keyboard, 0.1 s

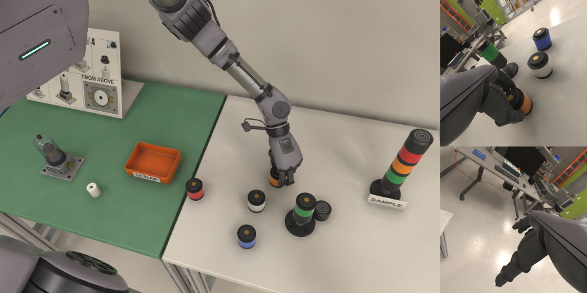R 211 664 -28, 0 100 0, 76 0 -65, 96, tips 15 -12 123, 26 105 124, 5 106 125, -16 106 122, -40 102 103. L 115 861 527, 0 100 0, -34 0 94, 41, tips 15 -18 124, 23 -74 125, 5 -73 125, -11 -40 62, -27 -38 56. Base. Camera 902, -6 80 59, 100 7 0

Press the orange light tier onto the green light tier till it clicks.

L> x15 ring 0 0 -2
